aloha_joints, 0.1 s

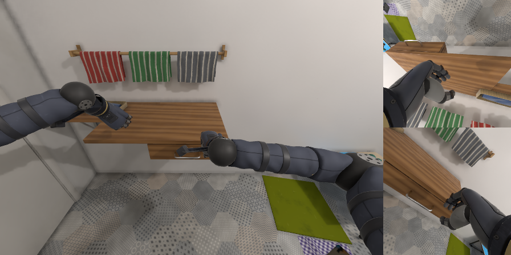R joints 82 32 -84 117 28 -85 82, 574 -53 827, 36 2 -93, 93 5 36, 26, tips 15 26 124, 21 67 125, 4 67 125, -12 68 121, -28 70 109. L joints 102 57 -88 100 70 -67 -94, 657 316 935, 89 34 -28, 5 55 83, 34, tips 15 -22 124, 21 -71 126, 4 -71 125, -12 -72 122, -27 -74 109. Torso joints 486. Base. Head 0 33. Camera 139 0 1218, 84 0 -54, 0 -100 0
[1.773, 0.999, -1.536, 1.749, 1.228, -1.166, -1.632, 0.35, 0.015, -0.022, 0.124, 0.021, -0.071, 0.126, 0.004, -0.071, 0.125, -0.012, -0.072, 0.122, -0.027, -0.074, 0.109, 1.438, 0.557, -1.471, 2.042, 0.484, -1.487, 1.429, 0.27, 0.015, 0.026, 0.124, 0.021, 0.067, 0.125, 0.004, 0.067, 0.125, -0.012, 0.068, 0.121, -0.028, 0.070, 0.109, 0.486, 0.000, 0.000, 0.000, 0.001, 0.575]

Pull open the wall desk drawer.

[1.787, 0.990, -1.544, 1.735, 1.272, -1.187, -1.806, 0.35, 0.015, -0.022, 0.124, 0.021, -0.071, 0.126, 0.004, -0.071, 0.125, -0.012, -0.072, 0.122, -0.027, -0.074, 0.109, 1.434, 0.497, -1.512, 1.995, 0.427, -1.487, 1.471, 0.27, 0.015, 0.027, 0.124, 0.021, 0.067, 0.125, 0.004, 0.067, 0.125, -0.012, 0.068, 0.121, -0.028, 0.070, 0.109, 0.485, 0.000, 0.000, 0.000, 0.001, 0.575]
